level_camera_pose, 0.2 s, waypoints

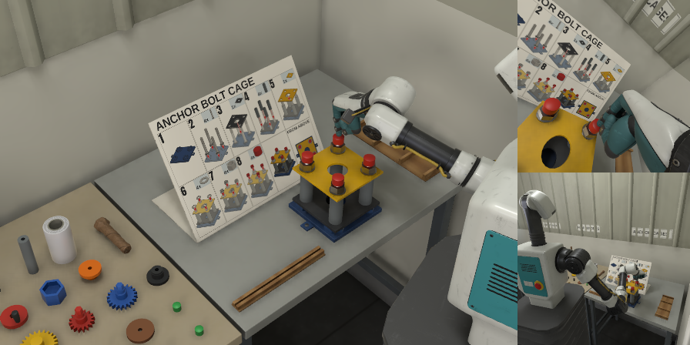R 168 1054 1341, -13 98 15, -53 -19 82, 0, tips 21 44 80, 18 48 125, 6 44 75, -10 40 66, -22 38 59. Base. Camera 1237, -1 66 75, 100 2 0
R542763585487598515447481582000t500500500i500500500m500500500r500500500l500500500 B500500500

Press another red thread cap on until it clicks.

R542766585487598515447481582000i500501499m500500501
